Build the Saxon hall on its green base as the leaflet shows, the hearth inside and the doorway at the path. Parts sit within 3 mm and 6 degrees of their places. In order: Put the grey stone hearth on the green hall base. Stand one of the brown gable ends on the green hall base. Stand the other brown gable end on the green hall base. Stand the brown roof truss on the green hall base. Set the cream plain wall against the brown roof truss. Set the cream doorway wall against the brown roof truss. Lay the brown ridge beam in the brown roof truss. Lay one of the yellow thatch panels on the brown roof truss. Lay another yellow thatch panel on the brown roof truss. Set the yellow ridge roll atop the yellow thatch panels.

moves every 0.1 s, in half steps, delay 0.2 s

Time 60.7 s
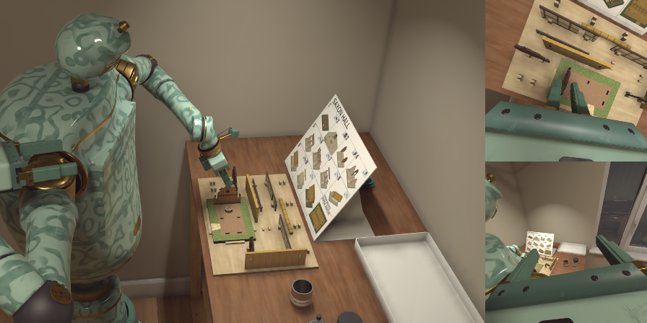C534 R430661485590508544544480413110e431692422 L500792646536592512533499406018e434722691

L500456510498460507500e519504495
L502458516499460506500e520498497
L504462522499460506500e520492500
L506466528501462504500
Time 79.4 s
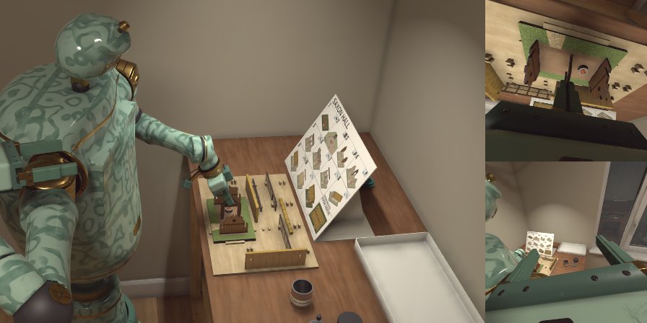C534 R430661485590508544545480413110e431692422 L503799627541591508483499599003e424753668

L499510498
L500508500
hold
hold
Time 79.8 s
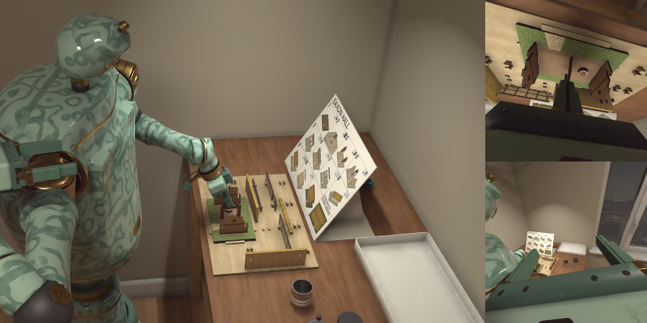C534 R430661485590508544545480413110e431692422 L503801627541591508483499599003e423753668

L500500500501500502515
hold
hold
hold
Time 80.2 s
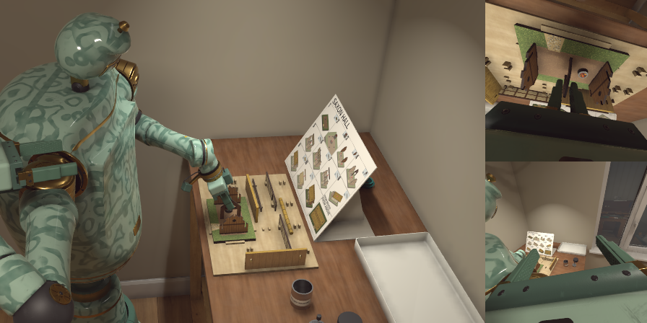C534 R430661485590508544545480413110e431692422 L503801627540591508483498599018e423754667

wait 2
L499488498498506501500
L499476498500512503500
L499462498502520506500
L505450496502528506500
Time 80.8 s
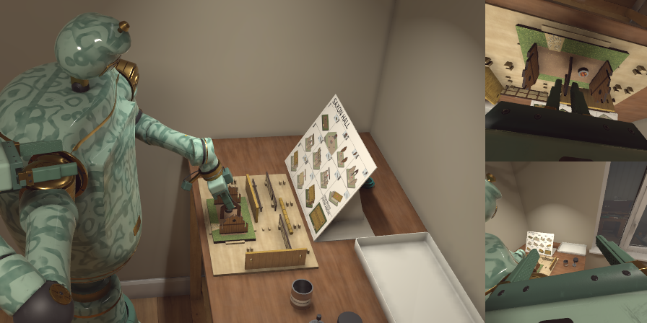C534 R430661485590508544545480413110e431692422 L503800627540592507486499599018e424753668

L517450492502536509500
L528460487502538509500
L538474484500540507500
L542482483500540507500e552494498
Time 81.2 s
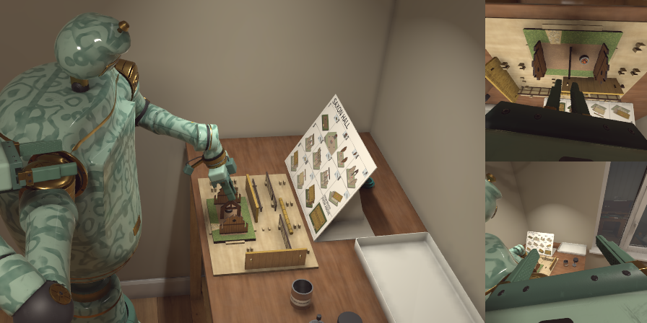C534 R430661485590508544544480413110e431692422 L505790626536593500508497600018e430749673

L543488484499538506500e548498491
L542492483499538506500e544498489
L541496484498540504500e542498488
L541500484498540501500
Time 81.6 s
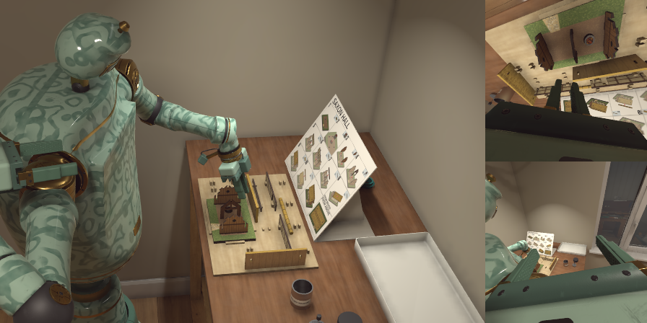C534 R430661485590508544544480413110e431692422 L514787623530595491535498593018e441747673

L541502484498538501500
L541502484498538501500
L539504485496540501500
L539508485494540499500
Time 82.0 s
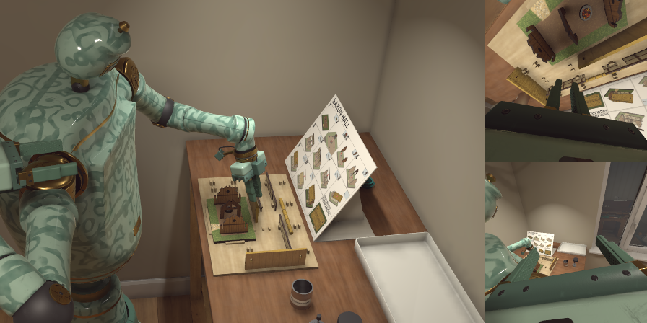C534 R430661485590508544544480413110e431692422 L522787620524596483558500582018e450747670

L539510485496538498500
L541512484496538498500e533510465
L541516484495538496500
L541522484494538495500
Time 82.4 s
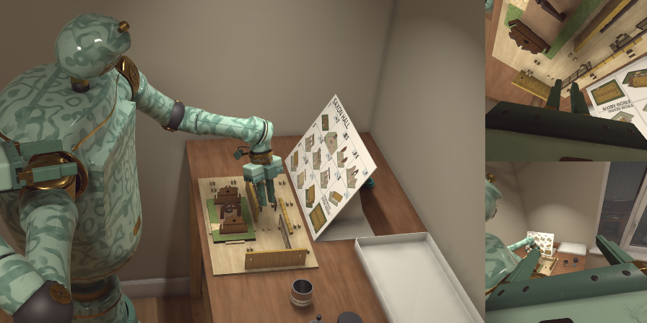C534 R430661485590508544544480413110e431692422 L530789616517595474579503562018e457747666

L538530487494538495500
L535534486494536495500
L527538489494532495500
L520538493495526494500
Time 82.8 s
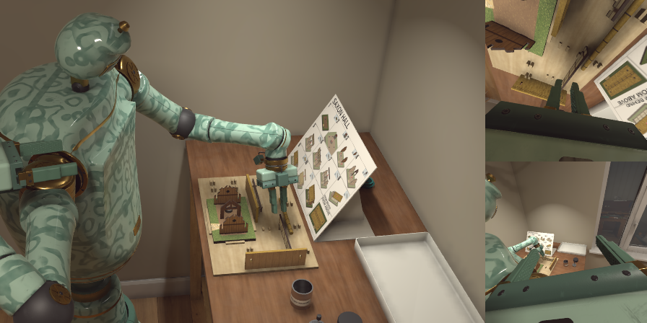C534 R430661485590508544544480413110e431692422 L538793613510593465593504537018e465748658

L510532497496518495500
L503522500498510497500
L500512500
hold
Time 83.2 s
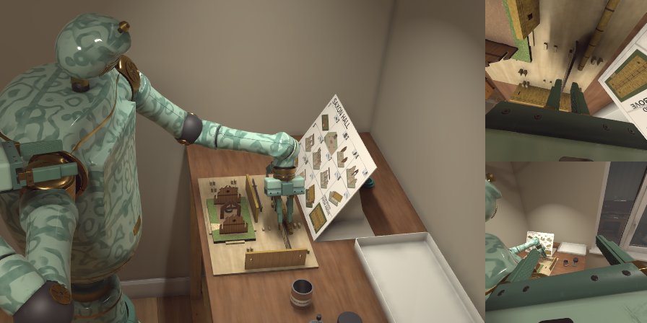C534 R430661485590508544544480413110e431692422 L543802611505591459599502517018e469749651

L500500500502500499500
hold
hold
L498508501
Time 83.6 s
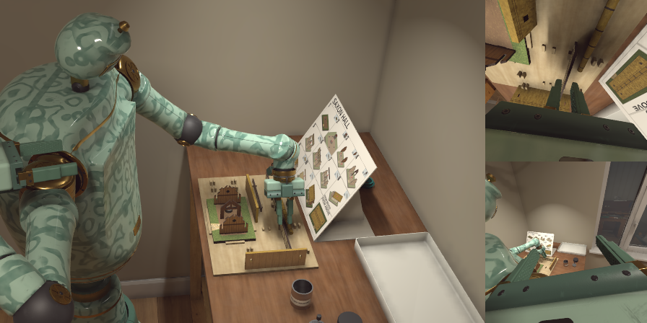C534 R430661485590508544544480413110e431692422 L543803611505591459599502516018e469749651

L498518501500502500500
L498526501
L498530501
L498526501
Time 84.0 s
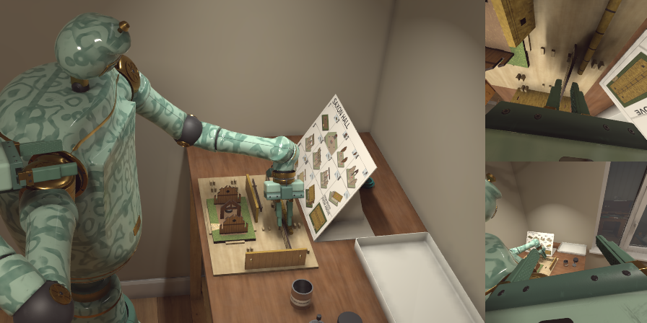C534 R430661485590508544545480413110e431692422 L543804611505591459599501515018e469750650

L500518500502500499500
L500508500
hold
hold
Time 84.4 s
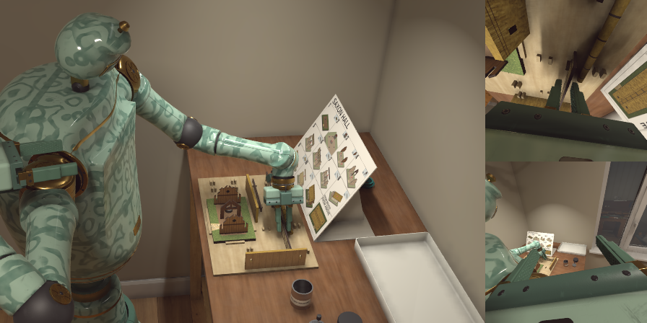C534 R430661485590508544545480413110e431692422 L543810611505591459599501515018e469751648

hold
L500500500500500500482
hold
hold
hold
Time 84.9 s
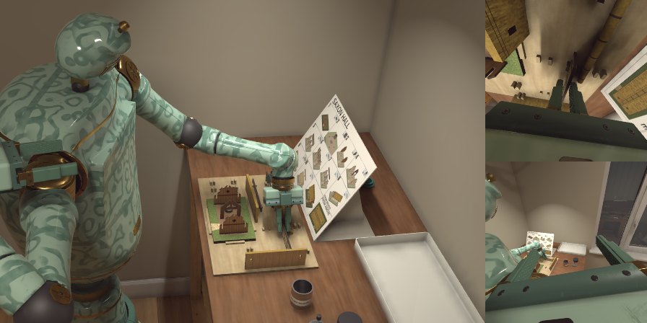C534 R430661485590508544544480413110e431692422 L543810611505591459599501515003e469751648

L498498501
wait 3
L500488500
L498472501
L492452503
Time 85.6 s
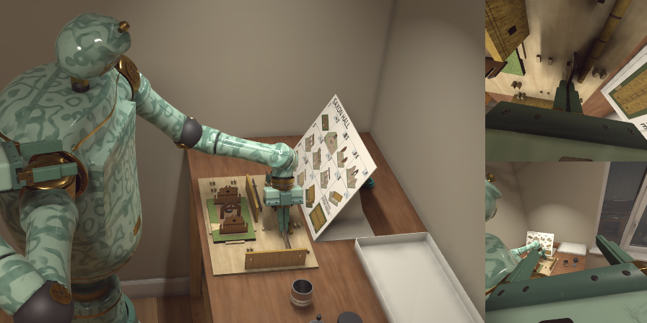C534 R430661485590508544545480413110e431692422 L543810611505591459599501515003e469751648

L481440512
L461440527
L440448543498500501500e448490564
L424462553e435488570
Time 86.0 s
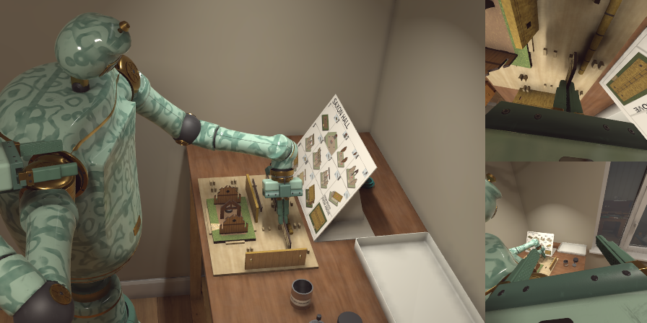C534 R430661485590508544545480413110e431692422 L541801612506591460599500515003e468749653

L418474557e429482572
L418486557500500503500e425478567
L421496555
L432504546
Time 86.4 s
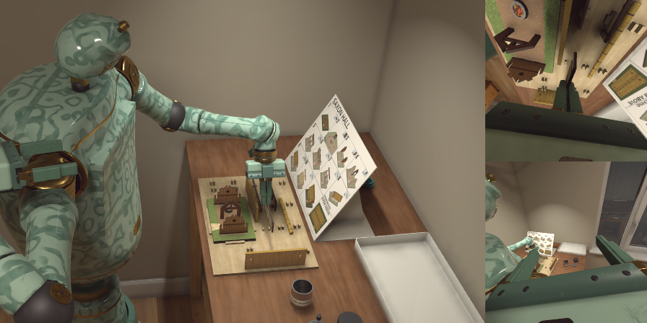C534 R430661485590508544545480413110e431692422 L529794621506591459599500515003e455746667

L446510538498500501500
L465514524
L481514512
L494510505
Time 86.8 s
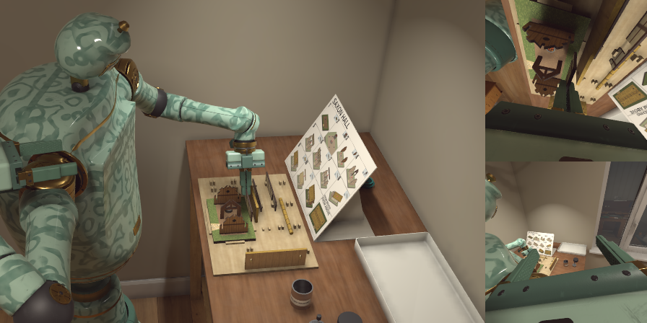C534 R430661485590508544545480413110e431692422 L514793631506591459599501516003e441742677

hold
hold
hold
hold
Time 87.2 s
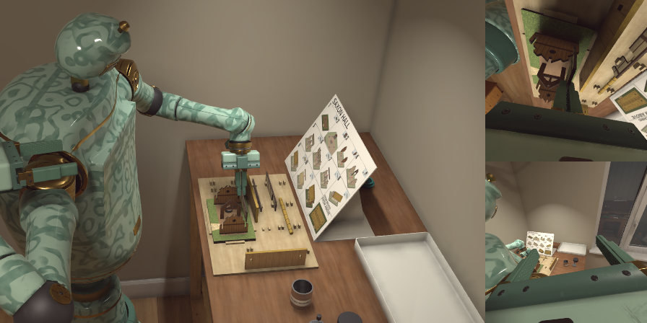C534 R430661485590508544545480413110e431692422 L511796634505591459599501516003e438742678

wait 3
L501502502
L501506502
L500508500
L500508500
L500510500
L500510500
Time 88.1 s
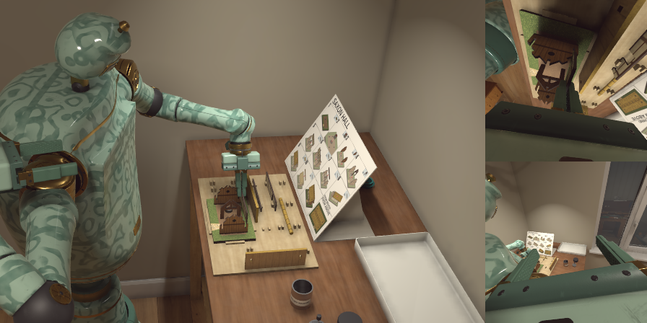C534 R430661485590508544545480413110e431692422 L511797634505591459599502516003e438742678

L500510500
L500512500
L500512500
L498510501
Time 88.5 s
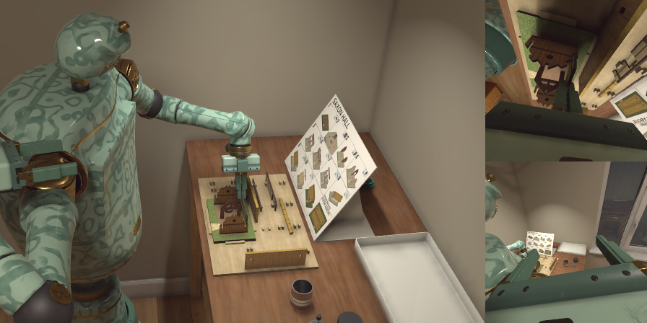C534 R430661485590508544545480413110e431692422 L511799634505591459599502516003e438743677

L498508501
L500508500
L500506500
L500504500
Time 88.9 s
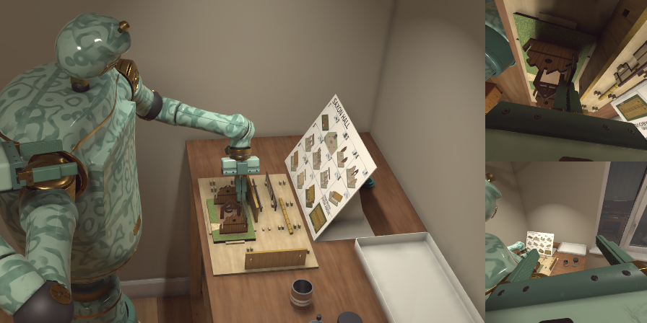C534 R430661485590508544545480413110e431692422 L511801634505591459599502516003e438744676

L497502500
hold
hold
L498500501
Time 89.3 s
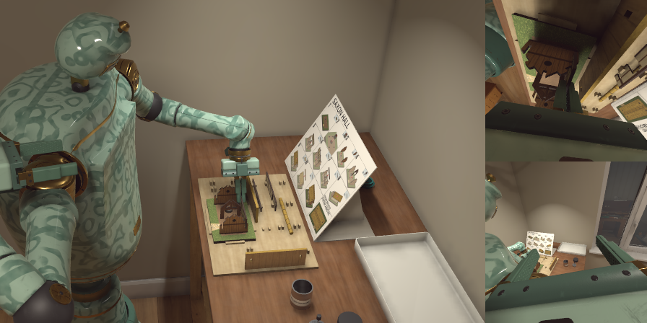C534 R430661485590508544545480413110e431692422 L511803634505591459599502516003e438745675

L498504501
L500508500
L500508500
L500508500
L500510500e498510491
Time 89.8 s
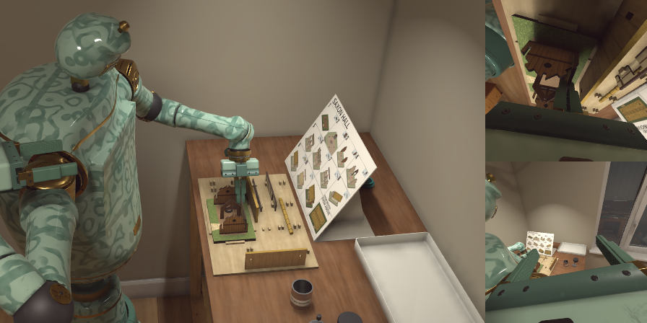C534 R430661485590508544545480413110e431692422 L510803634505591459599502516003e438745675

L500512500
L500510500
L500510500
L500510500
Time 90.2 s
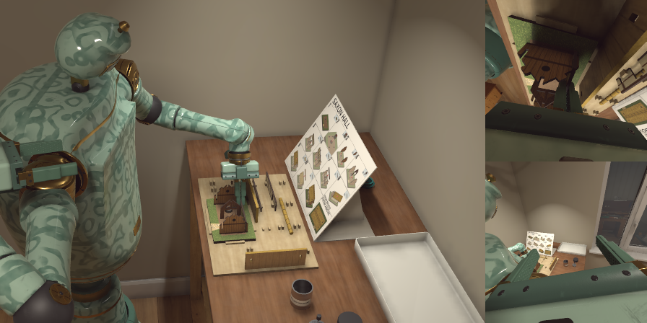C534 R430661485590508544545480413110e431692422 L510805634505591459599502516003e437747674

L500508500
hold
L498502501
hold
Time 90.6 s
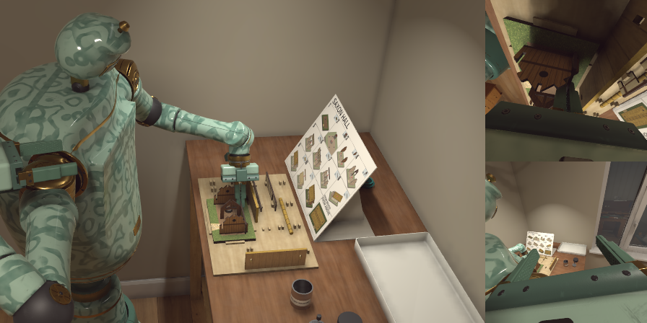C534 R430661485590508544544480413110e431692422 L511808634505591459599502516003e437748673

hold
L500500500500500500515
hold
hold
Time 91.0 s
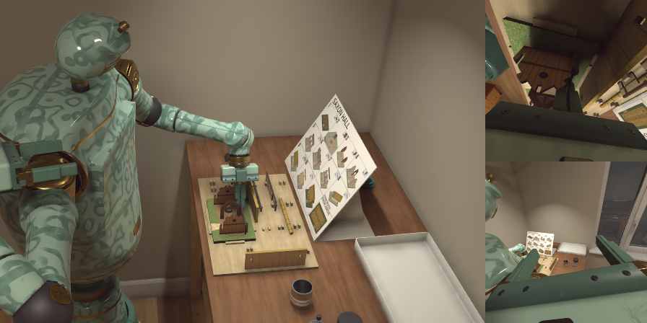C534 R430661485590508544544480413110e431692422 L510808634505591459599501516003e437748673

hold
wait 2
L500486500
L501472502
L505458506
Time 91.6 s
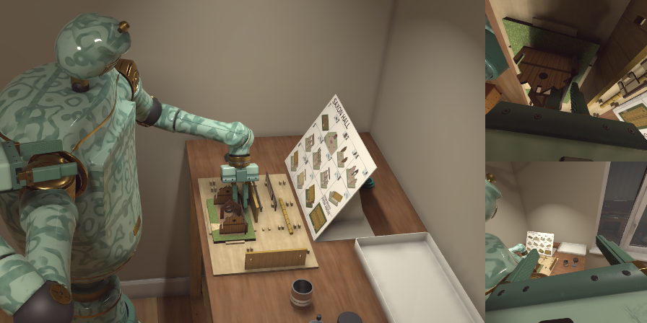C534 R430661485590508544545480413110e431692422 L510808634505591459599501516018e437748673

L510452513
L527456535
L545468559e535482506
L559480574e546488498
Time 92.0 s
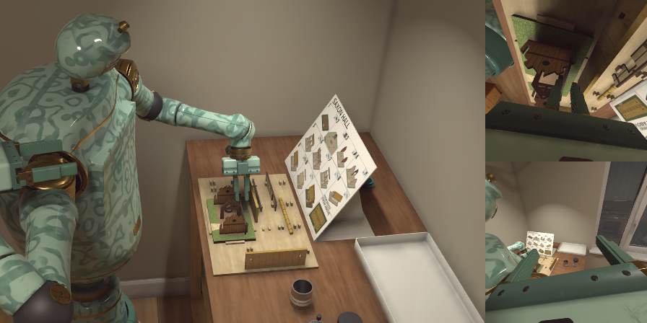C534 R430661485590508544544480413110e431692422 L512800635506591459599501516018e438744676

L562494581e553492490
L562504581
L558514576
L547522565
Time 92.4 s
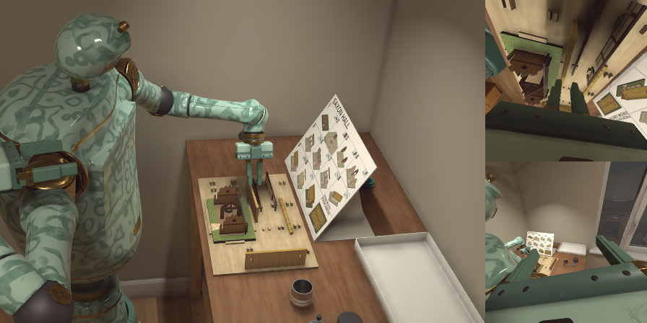C534 R430661485590508544545480413110e431692422 L521796647505591458599502516018e447741676

L537528552
L523526530
L511522514
hold
